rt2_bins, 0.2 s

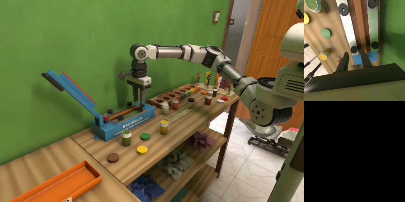R 732 189 124, 1 -2 -100, 100 1 1, 34. Base. Camera 149 743 495, 61 -67 -42, -73 -68 4

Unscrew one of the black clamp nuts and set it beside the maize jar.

0 127 127 122 128 128 128 176 128 128 128
